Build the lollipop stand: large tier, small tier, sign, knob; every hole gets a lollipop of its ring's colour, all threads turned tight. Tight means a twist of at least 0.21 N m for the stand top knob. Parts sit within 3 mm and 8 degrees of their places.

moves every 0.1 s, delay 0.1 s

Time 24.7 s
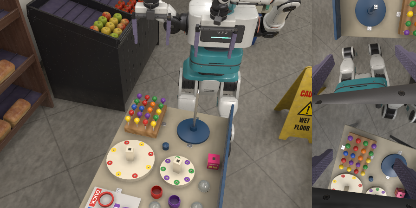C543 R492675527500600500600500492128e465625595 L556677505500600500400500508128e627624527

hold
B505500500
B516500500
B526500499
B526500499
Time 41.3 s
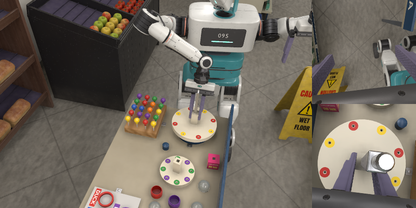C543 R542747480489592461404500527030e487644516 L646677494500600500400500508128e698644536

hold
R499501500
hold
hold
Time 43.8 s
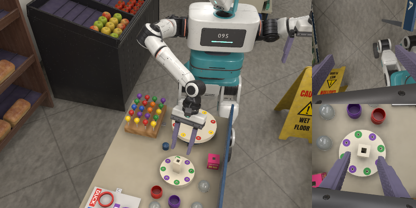C543 R520742425482592465411500545056e492660507 L646677494500600500400500508128e698644536

R498514493
R499508498
hold
hold
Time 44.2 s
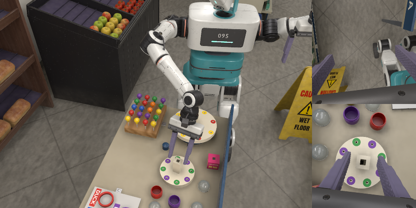C543 R519747421481591464411499546056e493662506 L646677494500600500400500508128e698644536

hold
R501505500
R501512501
R501520501
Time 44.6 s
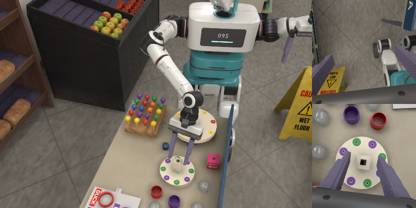C543 R519749422481591464411500546056e493664506 L646677494500600500400500508128e698644536

R501524500
R500520500
R500513500
R500506500
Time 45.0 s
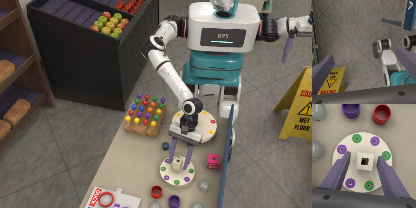C543 R519758422481591464411499546056e494668505 L646677494500600500400500508128e698644536

hold
hold
R500500500500500499460
R500500500500500499460
R500500500500500500460
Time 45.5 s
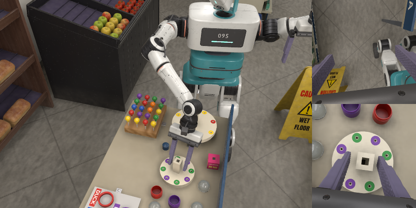C543 R519758422482592464411500546054e494668505 L646677494500600500400500508128e698644536

R500500500500500500460
R500500500500500500490
R500500500500500500490
R500500500500500500490
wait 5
R500493500
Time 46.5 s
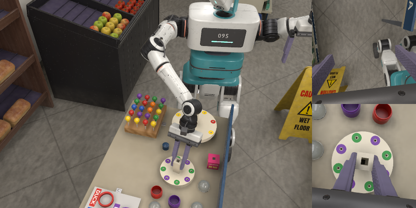C543 R519758422482592464411500546029e494668505 L646677494500600500400500508128e698644536

R500483500
R500468499
R501457501
R502451505
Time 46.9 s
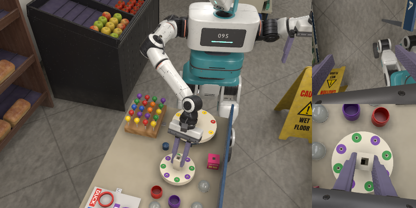C543 R519748422482592464411500546029e492662506 L646677494500600500400500508128e698644536

R504450511500499500500
R508453520500498500500
R511456526500497500500
R512458529500497500500
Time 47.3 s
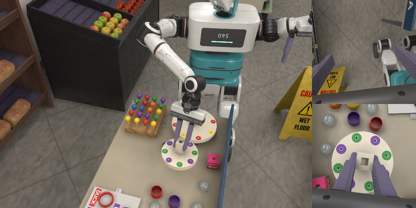C543 R522727428483591463410500544029e488650513 L646677494500600500400500508128e698644536

R512458530500497500500
R512459531501497500500
R512459531501497500500
R512458530500497500500e498477519
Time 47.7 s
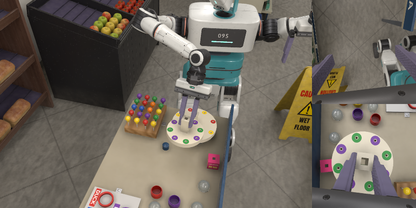C543 R527708442485591463408500539029e484640521 L646677494500600500400500508128e698644536

R512459530500497500500e499477519
R514461532501497500500
R514465535501497500500
R516478540500496500500
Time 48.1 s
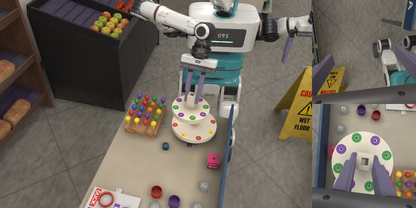C543 R533691456486591462406500534029e483631529 L646677494500600500400500508128e698644536

R518491545500495500500
R518499544500496500500
R516504538501497500500
R511507525501497500500e500495507
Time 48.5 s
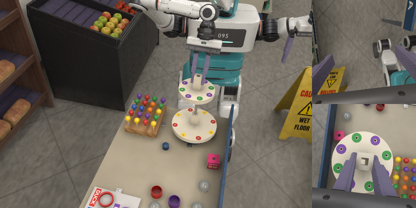C543 R540687475489591460404500528029e480627536 L646677494500600500400500508128e698644536

R505508512
R502506505
hold
hold
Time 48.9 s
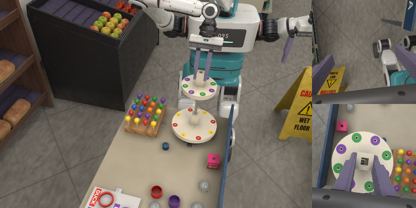C543 R542690480489591461404500526029e480626537 L646677494500600500400500508128e698644536

hold
R500504500
R500509500
R500512500
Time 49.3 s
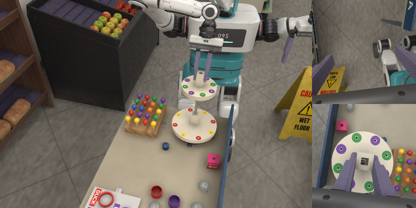C543 R542692480489591461404500526029e480627536 L646677494500600500400500508128e698644536

R500513500
R500514500
R500516501
R500524500500501500500
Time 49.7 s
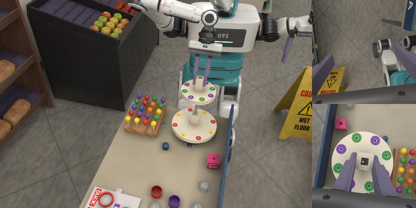C543 R542698480489591461404500526029e480629534 L646677494500600500400500508128e698644536

R500534500
R500543500e503509488
R500547500500501500500e505510486
R500541500e505511485
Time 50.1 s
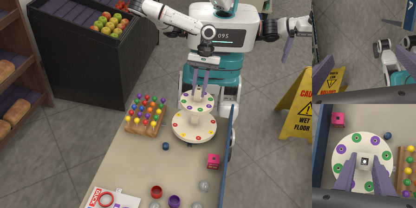C543 R542717480489591461404500528029e481633529 L646677494500600500400500508128e698644536

R500531500e504509488
R500520501
R500512501500500500514
R500506500
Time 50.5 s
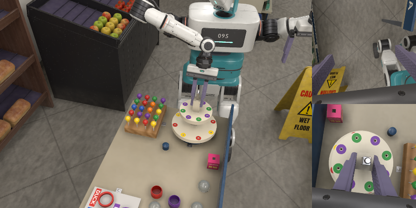C543 R542727480489591461404500528030e483636525 L646677494500600500400500508128e698644536

hold
hold
hold
hold
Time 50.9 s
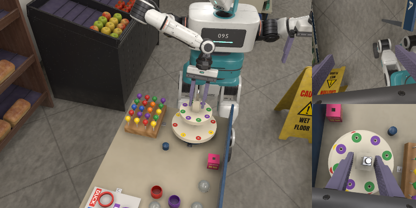C543 R542727480489591461404500528043e483636524 L646677494500600500400500508128e698644536

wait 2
R500493499501499500500
R499485497501497500500
R498474491502492500500
R497467485504486501526
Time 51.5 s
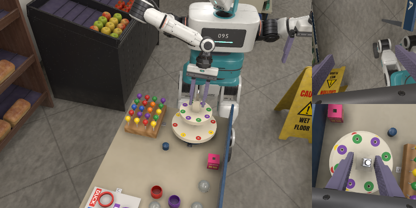C543 R542723479490592462403500524043e480636527 L646677494500600500400500508128e698644536

R498473479506480501500
R499486474506476501500
R501504471505473501500
R504520469504471500500
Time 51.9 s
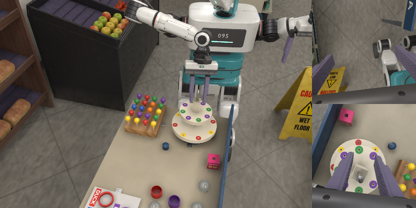C543 R541713469500595468400498492058e475641526 L646677494500600500400500508128e698644536

R507528469503470499500e501526481
R510531470502470499500e506526480
R513532471501469499500
R515532471500469498500
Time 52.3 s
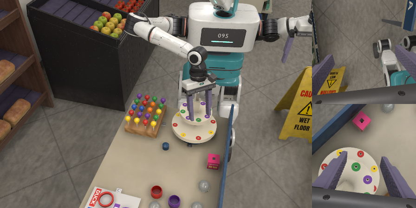C543 R545726456514596477414500449069e478654516 L646677494500600500400500508128e698644536

R516532471499470496500
R518532473498470496500
R520532474496470496500
R521531474496471495500
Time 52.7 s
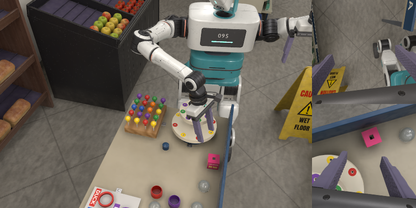C543 R552740443528595486446503416069e485670508 L646677494500600500400500508128e698644536

R520529476495473494500
R519528480495477495500
R512522488496486497500 L500500500
R505515496
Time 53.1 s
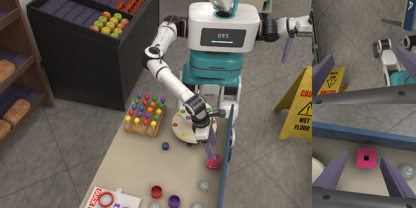C543 R561753434539592494481502402069e497683503 L646677494500600500400500508128e698644536

R501508499499499499500
hold
hold
hold
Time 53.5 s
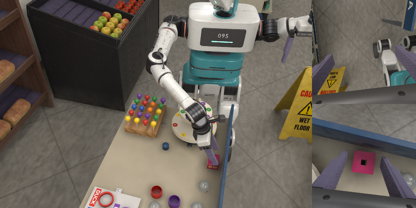C543 R561756434541591494483501401069e497684503 L646677494500600500400500508128e698644536

R499505499
R500511499
R500519499
R500523499499500501500
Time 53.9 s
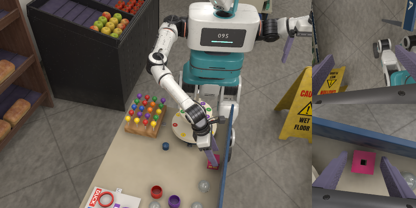C543 R561760433540591494483501401069e498687502 L646677494500600500400500508128e698644536

R500520500
R500513500
R500507500
hold
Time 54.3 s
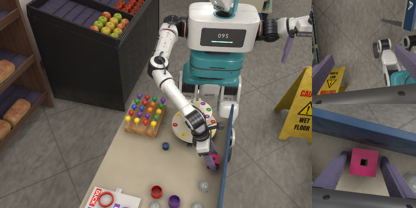C543 R561768433540592493483500401069e499690503 L646677494500600500400500508128e698644536

hold
R500499500500500500473
hold
R500500500
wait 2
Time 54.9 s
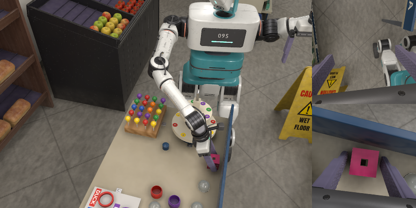C543 R561768433540592493483500401047e499690503 L646677494500600500400500508128e698644536

hold
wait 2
R500493500
R500484500
R500469500
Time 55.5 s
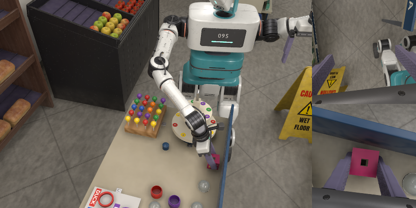C543 R561767433540592493483500401047e499690503 L646677494500600500400500508128e698644536

R500457501
R498450506
R496450512e484468506
R493453519501501500500e477470511
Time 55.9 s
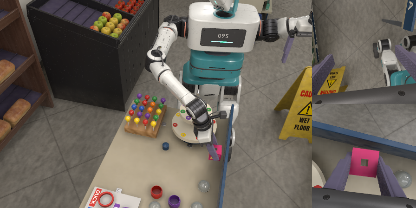C543 R561746435540592492483499401047e493676504 L646677494500600500400500508128e698645536

R491455526501502499500e472473514
R490456529e471475517
R489458530501501500500
R490458530501502500500
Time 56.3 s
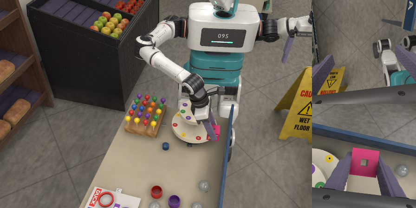C543 R556726446540591491481499402047e480665511 L646677494500600500400500508128e698644536

R490457530
R490457530501501500500
R490458530501502500500
R489462533
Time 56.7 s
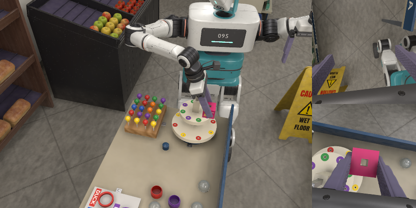C543 R552707460540591490478499402047e472656520 L646677494500600500400500508128e698644536

R487468537501502500500
R486483539501502500500e478492526
R487497538501502500500
R491506526
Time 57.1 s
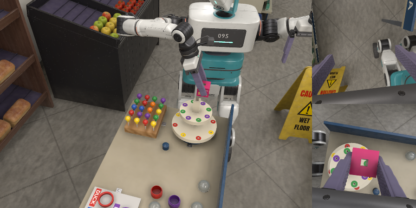C543 R546696476539591489474499403047e462653531 L646677494500600500400500508128e698644536

R496509512
R499507504
hold
hold
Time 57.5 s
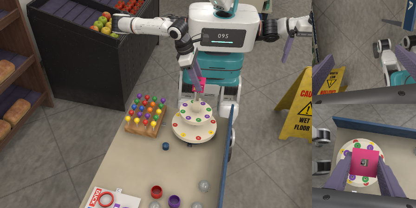C543 R544699481539592490474500403047e459655533 L646677494500600500400500508128e698644536

hold
hold
R501505499
R501510500500501500500
R500512500
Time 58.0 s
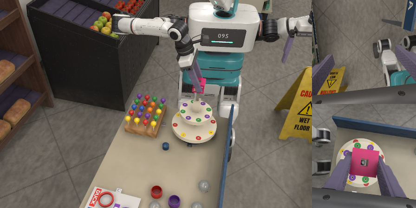C543 R544701481539592490473500404047e459655533 L646677494500600500400500508128e698644536

R500513500
R500514500
R500515500
R500519500
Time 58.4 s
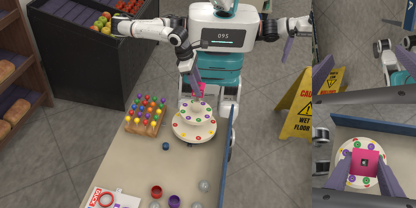C543 R544707481539592489473500404047e458658533 L646677494500600500400500508128e698644536

R500522500
R500518500
R500511500500500500515
R500506500
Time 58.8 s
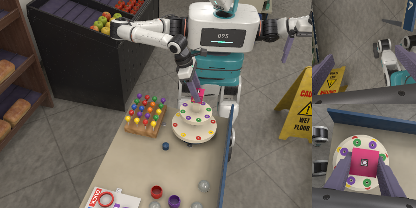C543 R544715481539591489473500404047e457661532 L646677494500600500400500508128e698644536

hold
R500503500500500500500
hold
hold
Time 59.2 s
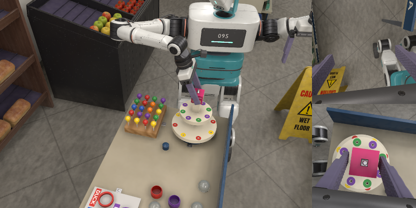C543 R544716481539591489473500404062e457662532 L646677494500600500400500508128e698644536

hold
hold
R500493500e500494502
R500484500
R500472500
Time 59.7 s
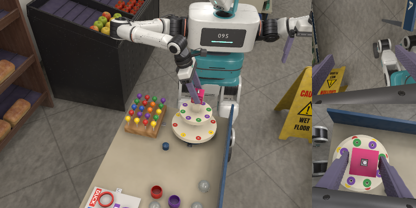C543 R544712481539591489473500404062e457659533 L646677494500600500400500508128e698644536

R499463500
R496462498499497502500
R491470496498493504488
R481490491497486506500
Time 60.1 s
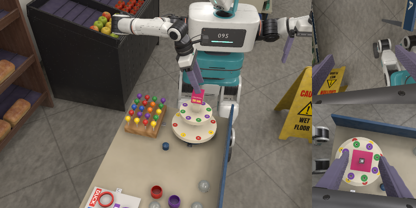C543 R542697480537592489478498402062e460654532 L646677494500600500400500508128e698644536

R472510486495480509500e502502497
R470525481495477511500
R473534479495477511500
R479541478496479509500
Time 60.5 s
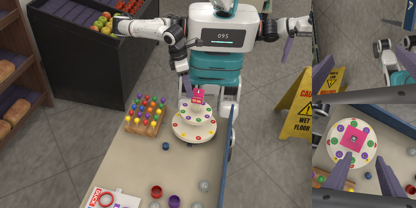C543 R530706472526596493512490401050e461658530 L646677494500600500400500508128e698644536

R485544478497482508500
R491544477498483508500
R495544477498483508500
R500544477498483507500e517513480
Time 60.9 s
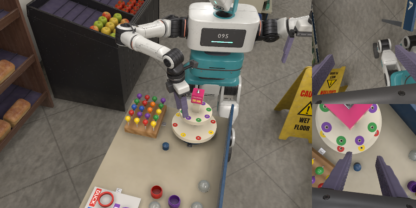C543 R525726462516599496540490409050e466665522 L646677494500600500400500508128e698644536

R503544477499483507500e521512479
R506544477499483507500e525516477
R509544478499483506500e527517478
R510541480500483506500
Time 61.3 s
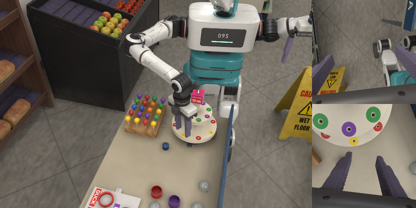C543 R527744453508600499561494421050e474670514 L646677494500600500400500508128e698644536

R510536483500485506500
R508527488500489504500
R505516492499494502500
R502507496499497501500
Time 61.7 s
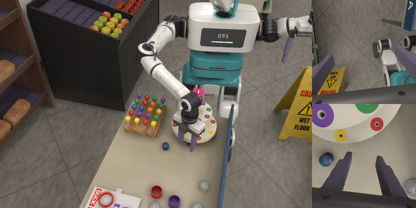C543 R531758447500600500576500435050e487678506 L646677494500600500400500508128e698644536

hold
hold
hold
B500500495
B500500481
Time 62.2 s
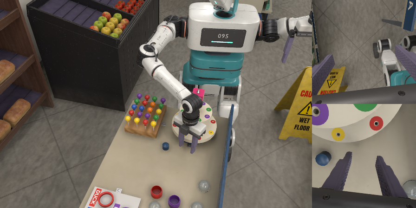C543 R531759446500600500577500436050e487678506 L646677494500600500400500508128e698644536

R499500500 B500500464
L498500499 B500500453
B500500452
R500500501 B500500462
